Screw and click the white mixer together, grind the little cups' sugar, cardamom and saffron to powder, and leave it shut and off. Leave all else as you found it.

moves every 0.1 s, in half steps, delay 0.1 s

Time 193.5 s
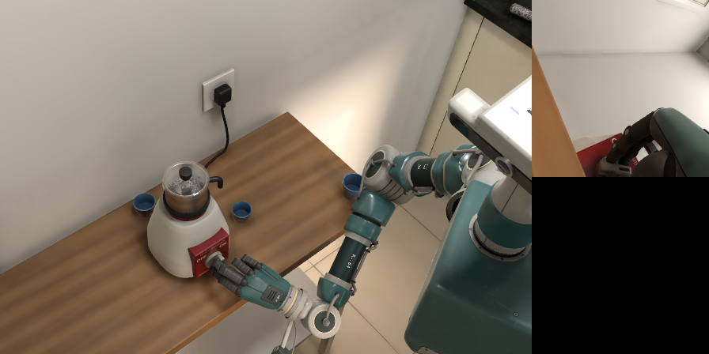C552 R504794419426513566453421462006t515538624i524557625m507562626r490540559l479540553e588762457

hold
Rr500501499l500501498
hold
hold
Rm499490496r499501499
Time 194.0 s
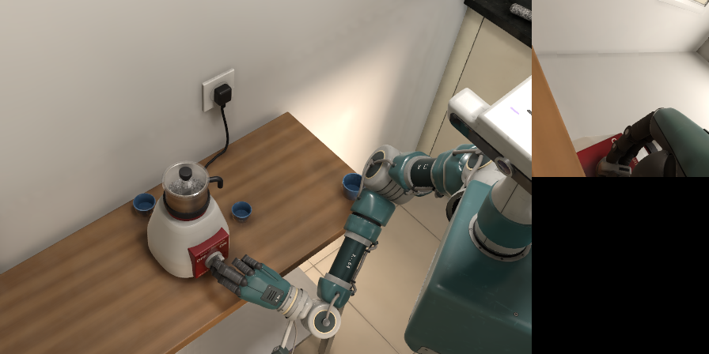C552 R504794419426513566453421462006t515538624i524557626m507562626r490541557l478541551e588762457

hold
hold
hold
hold
hold
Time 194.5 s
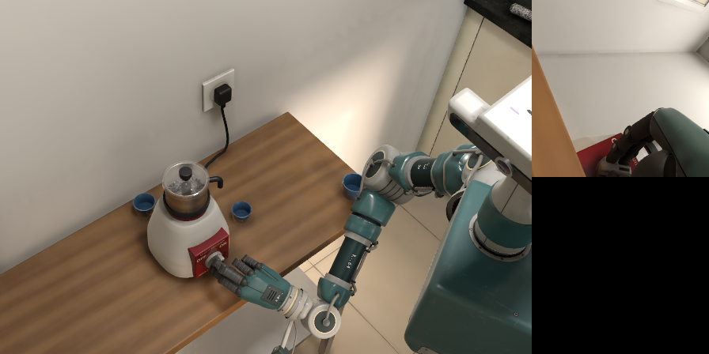C552 R504794419426513566453421462006t515538624i524557626m506563626r490542556l478541551e588762457

hold
hold
Rt501517493i497488495r500501500
hold
hold
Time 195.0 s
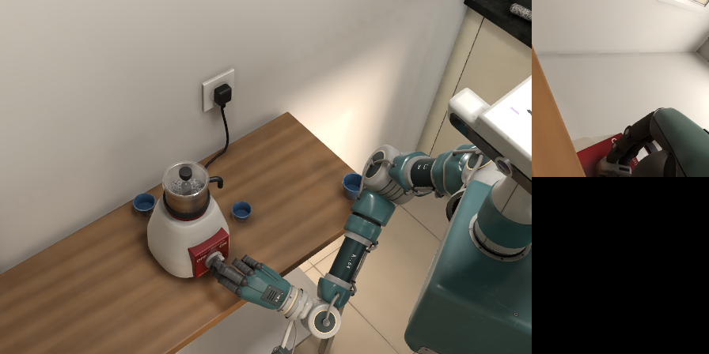C552 R504794419426513566453421462006t515538623i523557625m506563626r490543556l478541551e588762457

R504498500
hold
hold
hold
hold
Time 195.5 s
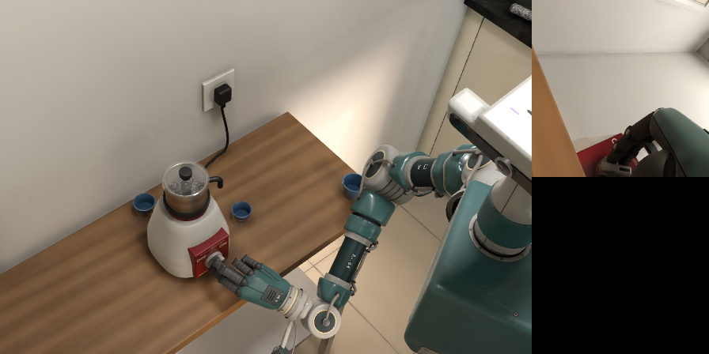C552 R504794419426513566453421462006t515538624i523557625m506562626r490543556l478541551e588762457

hold
hold
hold
hold
hold
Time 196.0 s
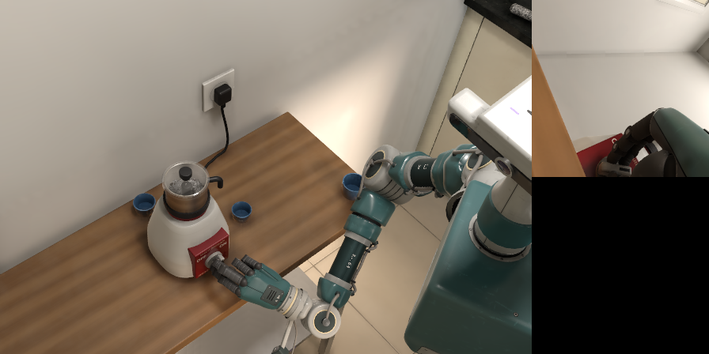C552 R504794419426513566453421462006t515538624i523557625m506562626r490543556l478541551e588762457

hold
Rt500517494
hold
hold
hold
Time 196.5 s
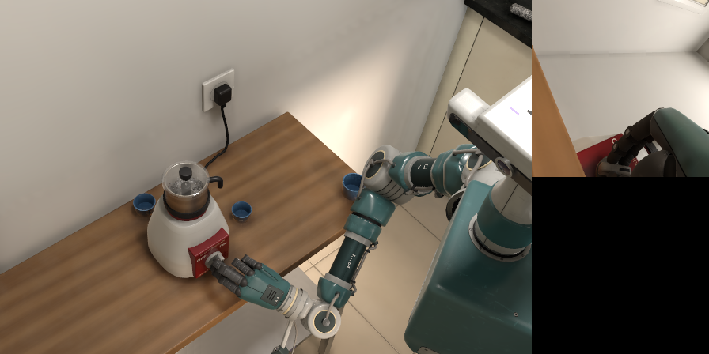C552 R504794419426513566453421462006t514538624i523557625m506562626r490543556l478541551e588762457

hold
hold
hold
hold
hold
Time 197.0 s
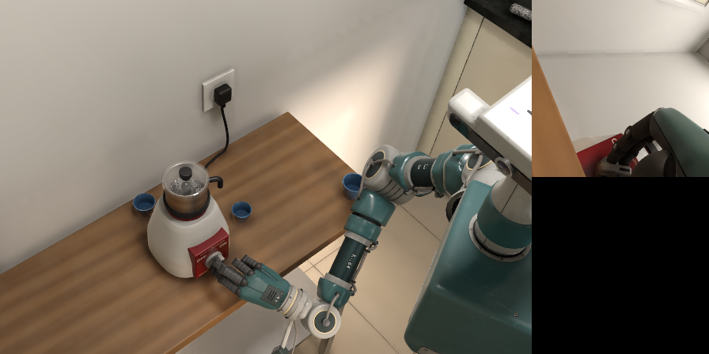C552 R504794419426513566453421462006t514538624i523557625m506562626r490543556l478541551e588762457

hold
hold
hold
hold
hold
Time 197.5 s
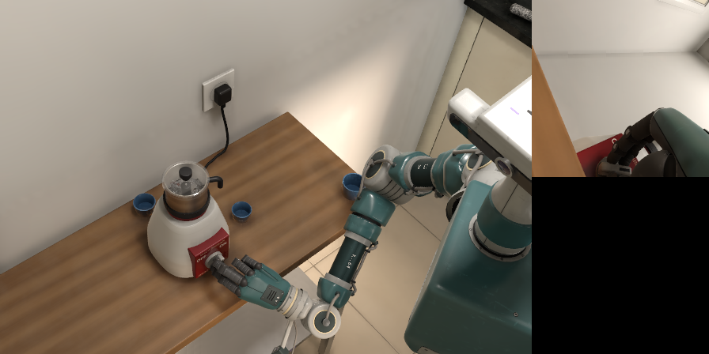C552 R504794419426513566453421462006t514538624i523557625m506562626r490543556l478541551e588762457

hold
hold
hold
hold
hold
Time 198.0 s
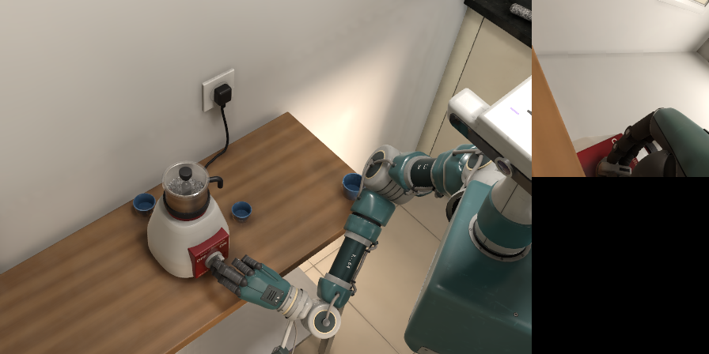C552 R504794419426513566453421462006t514538624i523557625m506562626r490543556l478541551e588762457

hold
hold
hold
Rt499516493i498487494m500491496
hold
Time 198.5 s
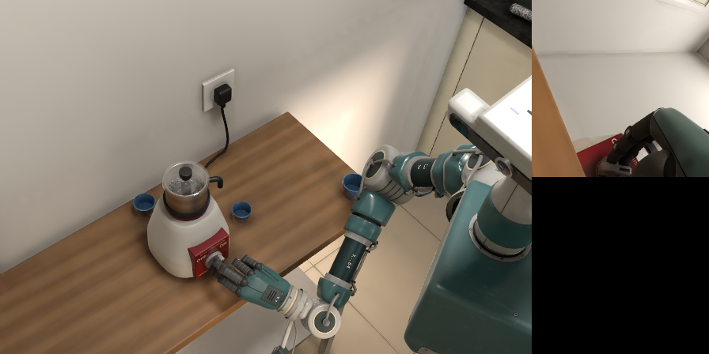C552 R504794419426513566453421462006t514538624i523557625m506562626r490543556l478541551e588762457

hold
hold
hold
hold
hold
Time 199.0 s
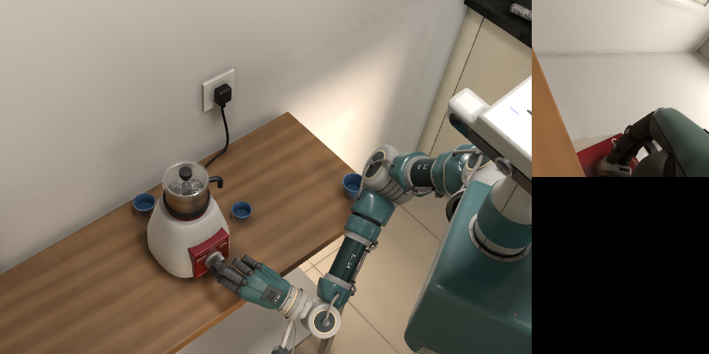C552 R504794419426513566453420462006t514538623i523557625m507562626r490543556l478541551e588762457

hold
hold
hold
hold
hold
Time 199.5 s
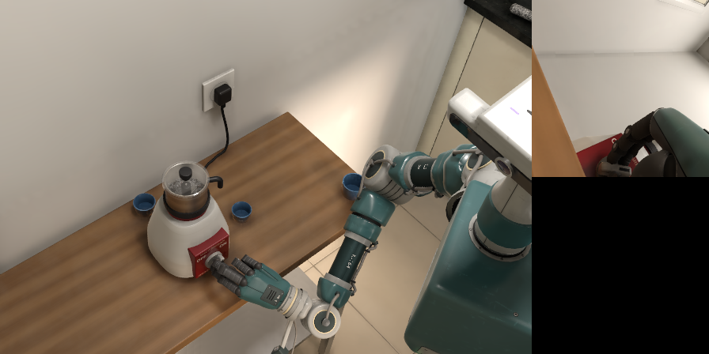C552 R504794419426513566453420462006t514538623i523557625m507562626r490543556l478541551e588762457

hold
hold
hold
hold
Rt501516494i498487495
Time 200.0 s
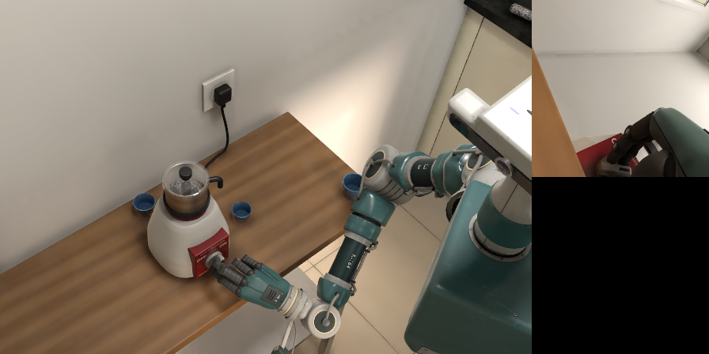C552 R504794419426513566453420462006t514538623i523557625m507562626r490543556l478541551e588762457

hold
hold
hold
hold
hold
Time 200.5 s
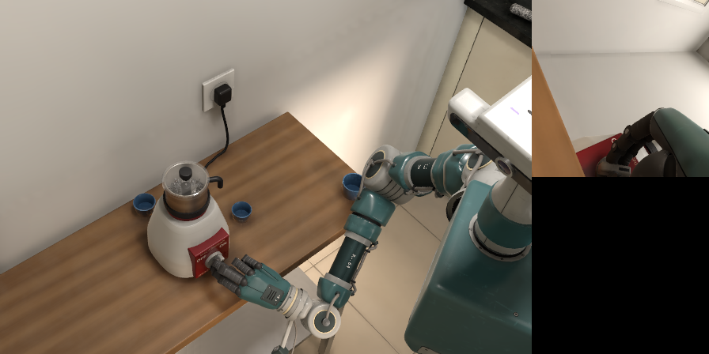C552 R504793419426513566453420462006t514538623i524557625m507562626r490543556l478541551e588762457

hold
hold
hold
hold
hold
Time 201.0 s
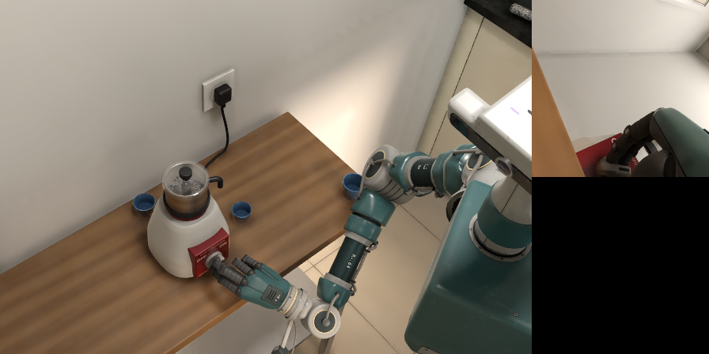C552 R504793419426513566453420462006t514538623i524557625m507562626r490543556l478541551e588762457

hold
hold
hold
hold
hold
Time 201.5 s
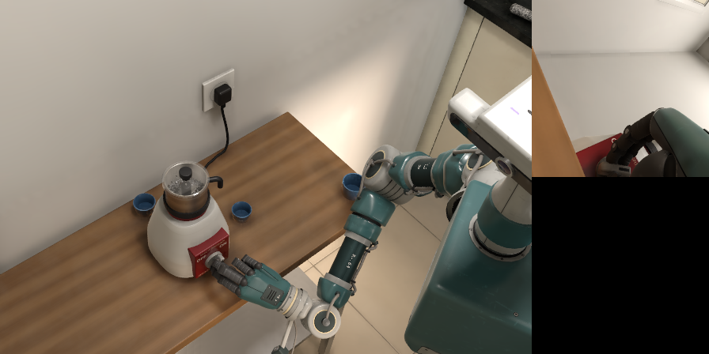C552 R504793419426513566453420462006t514538623i524557625m507562626r490543556l478541551e588762457

hold
hold
hold
Rt502515494
hold
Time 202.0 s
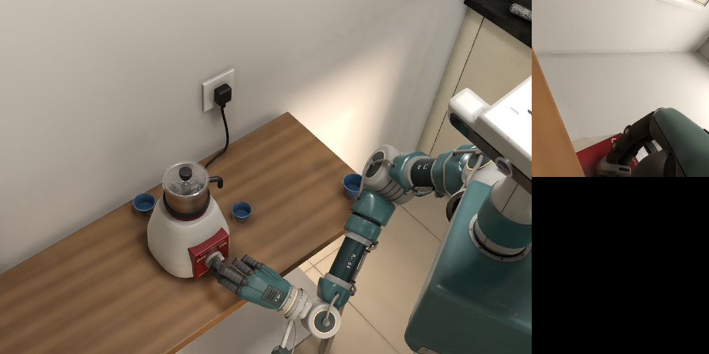C552 R504793419426513566453420462006t514538623i524557625m507562626r490543556l478541551e588762457

hold
hold
hold
hold
hold
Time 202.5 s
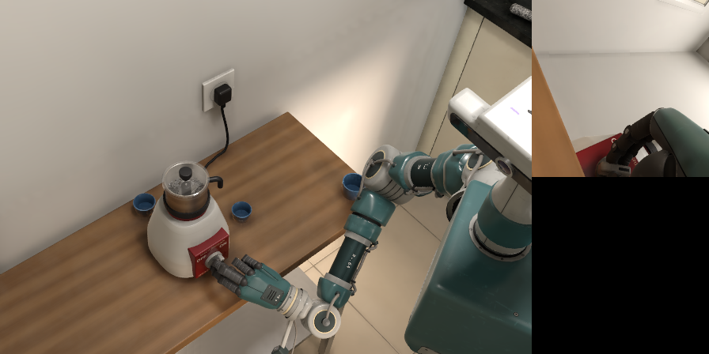C552 R504793419426513566453420462006t515538623i524557625m507562626r490543556l478541551e588762457

hold
hold
hold
hold
hold
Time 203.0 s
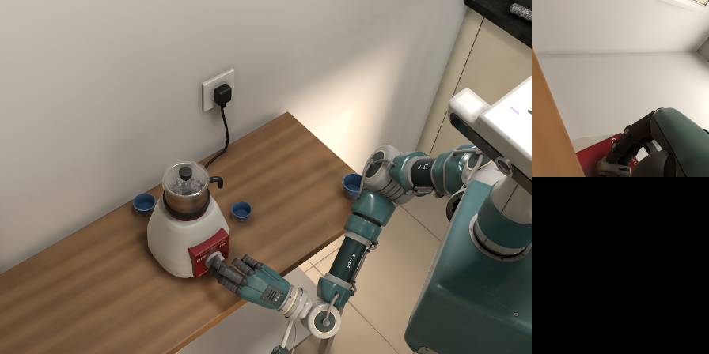C552 R504793419426513566453420462006t515538623i524557625m507562626r490543556l478541551e588762457

hold
hold
hold
hold
hold
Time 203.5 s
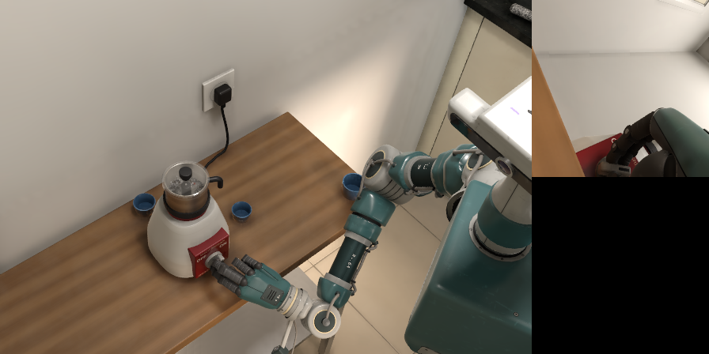C552 R504793419426513566453420462006t515538623i524557625m507562626r490543556l478541551e588762457

hold
Ri497486494
hold
hold
hold
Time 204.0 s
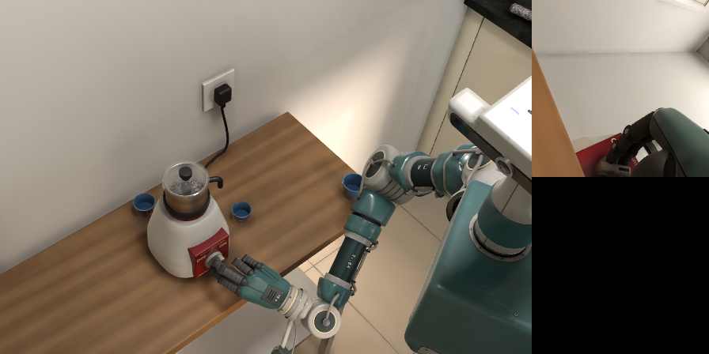C552 R504793419426513566453420462006t515538623i525556625m507562626r490543556l478541551e588762457

hold
hold
hold
hold
hold
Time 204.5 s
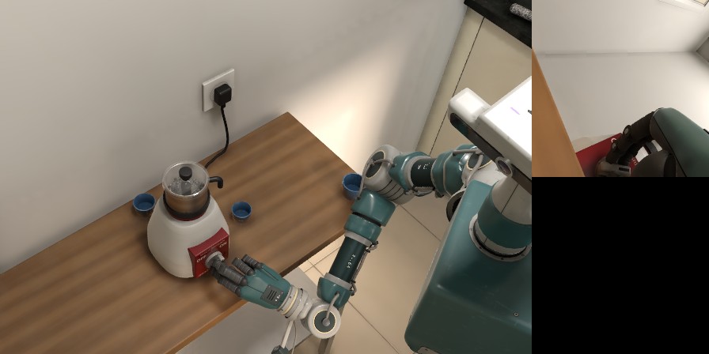C552 R504793419426513566453420462006t515538623i525556625m507562626r490543556l478541551e588762457

hold
hold
hold
hold
hold
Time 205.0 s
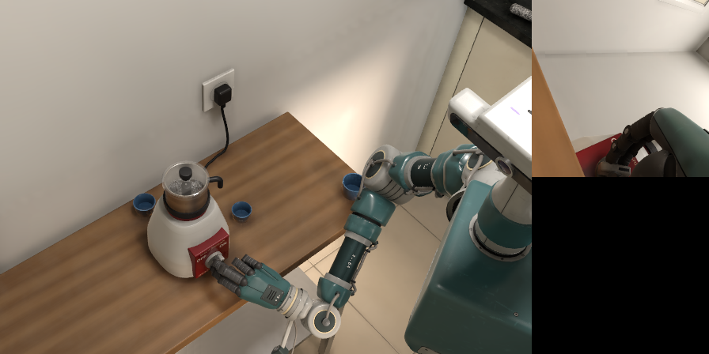C552 R504793419426513566453420462006t515538623i525556625m507562626r490543556l478541551e588762457

hold
hold
hold
hold
Rt503515495
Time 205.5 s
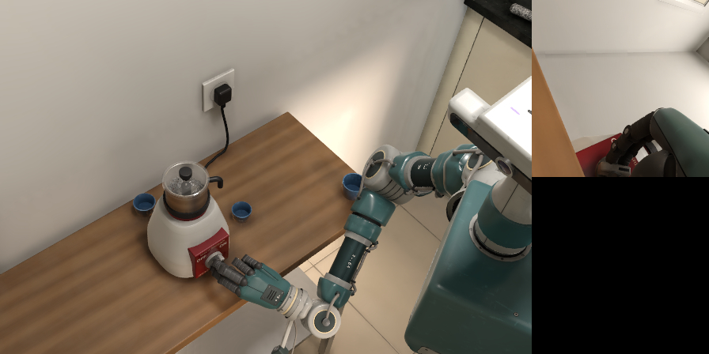C552 R504793419426513566453420462006t515538623i525556625m507562626r490543556l478541551e588762457

hold
hold
hold
hold
hold
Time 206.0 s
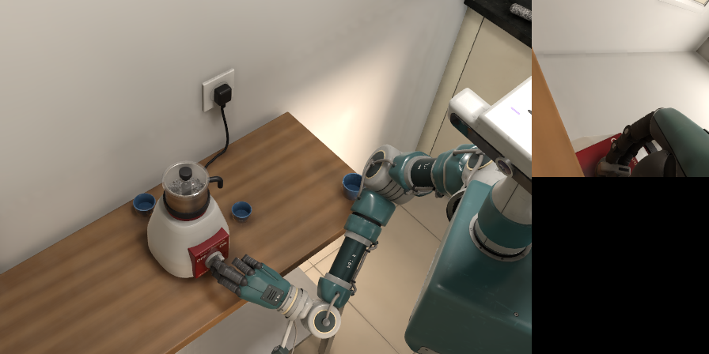C552 R504793419426513566453420462006t515538624i525556625m507562626r490543556l478541551e588762457

hold
hold
hold
hold
hold
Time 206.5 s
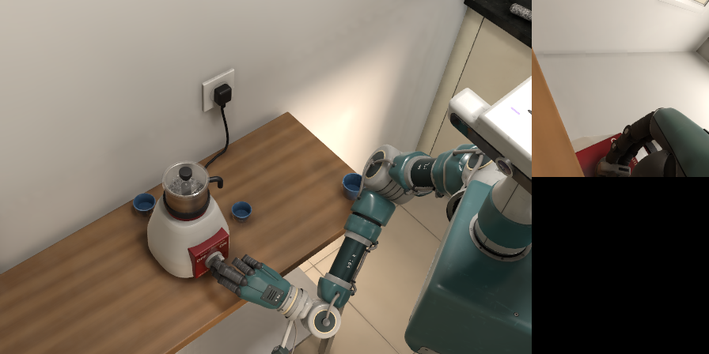C552 R504793419426513566453420462006t515538624i525556625m507562626r490543556l478541551e588762457

hold
hold
hold
hold
hold
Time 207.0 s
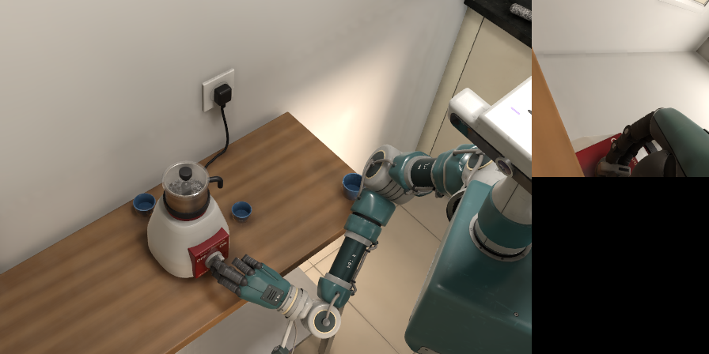C552 R504793419426513566453420462006t515538624i525556625m507562626r490543556l478541551e588762457

hold
hold
hold
hold
hold
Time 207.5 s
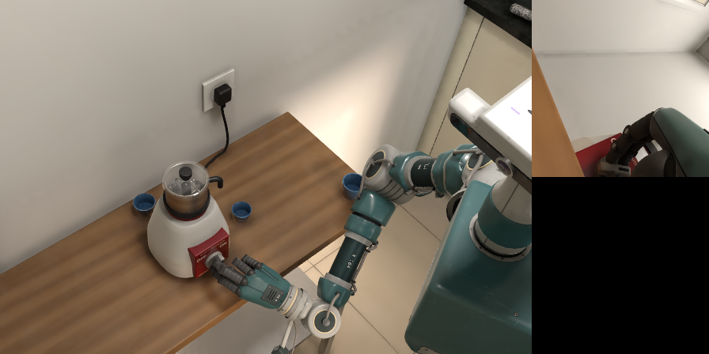C552 R504793419426513566453420462006t515538624i525556625m507562626r490543556l478541551e588762457

hold
Ri496486494m499492497
hold
hold
hold
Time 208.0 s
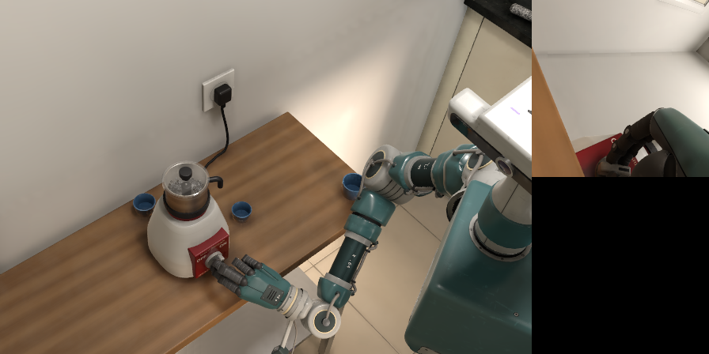C552 R504793419426513566453420462006t515538624i524557625m507562626r490543556l478541551e588762457

hold
hold
hold
hold
hold
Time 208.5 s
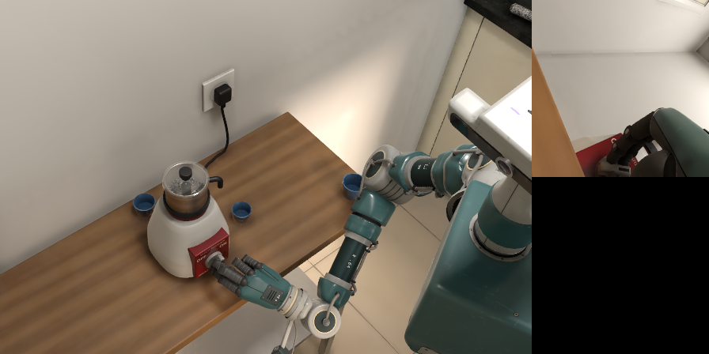C552 R504793419426513566453421462006t515538624i524557625m507562626r490543556l478541551e588762457

hold
hold
hold
hold
hold
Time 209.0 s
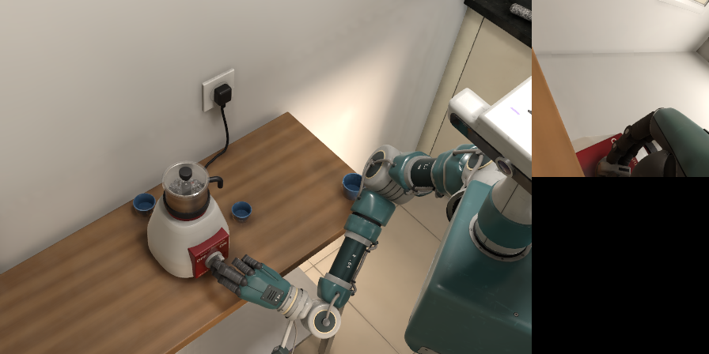C552 R504793419426513566453421462006t515538624i524557625m507562626r490543556l478541551e588762457

hold
hold
hold
hold
hold
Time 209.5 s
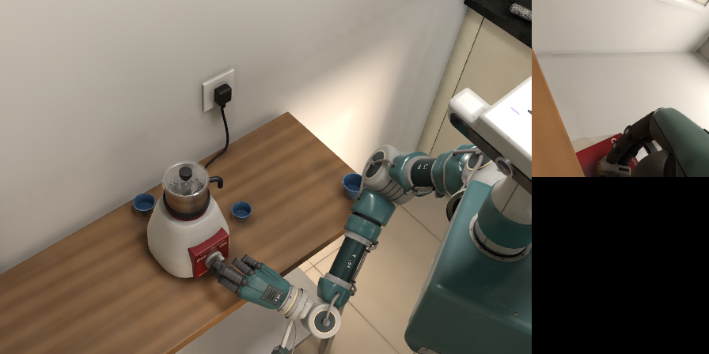C552 R504793419426513566453421462006t515538624i524557625m507562626r490543556l478541551e588762457

hold
hold
hold
hold
hold
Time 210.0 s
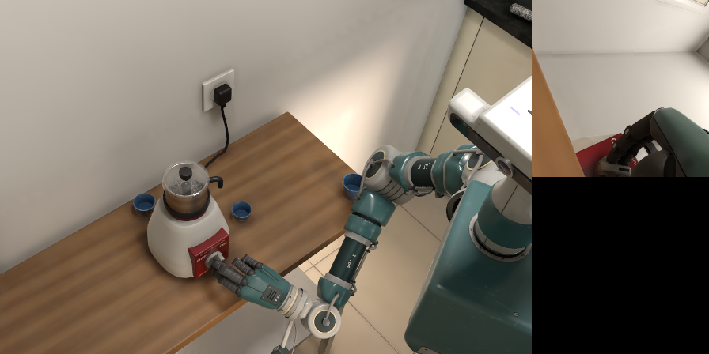C552 R504793419426513566453421462006t515538624i524557625m507562626r490543556l478541551e588762457

hold
hold
hold
Rt501515495
hold
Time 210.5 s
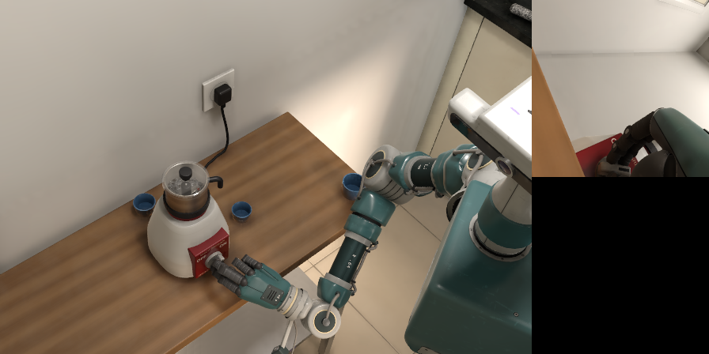C552 R504793419426513566453421462006t515538624i524557625m507562626r490543556l478541551e588762457

hold
hold
hold
hold
hold
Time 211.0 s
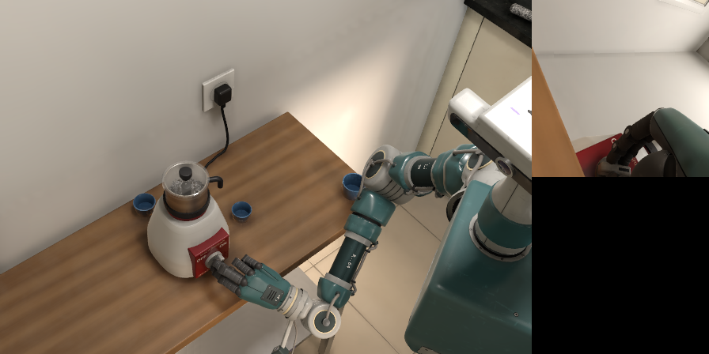C552 R504793419426513566453420462006t515538624i524557625m507562626r490543556l478541551e588762457

hold
hold
hold
hold
hold
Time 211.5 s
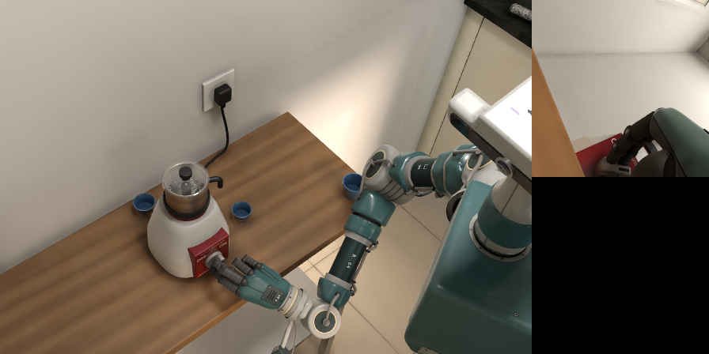C552 R504793419426513566453420462006t515538624i524557625m507562626r490543556l478541551e588762457

hold
hold
hold
hold
hold
